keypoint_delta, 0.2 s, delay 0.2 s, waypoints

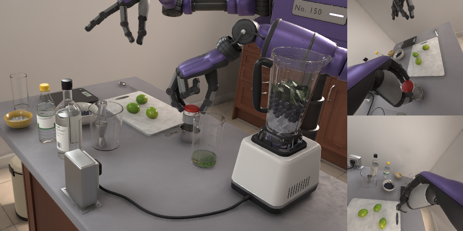R -144 378 1572, 4 97 -23, -93 -5 -35, 97, tips 33 57 223, 36 91 217, 8 268 178, -30 253 170, -67 216 148. L 111 541 1262, -1 100 -1, 98 1 -19, 53, tips 26 -41 218, 42 -121 219, 11 -121 219, -18 -74 98, -39 -74 89. Camera 682, 3 42 91, 100 -8 0

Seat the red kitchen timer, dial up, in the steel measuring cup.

R500500500500501498500501499t500500500l500500501 L499507499488499506516500500t501487498i499505499m500506498r500500500l501501501
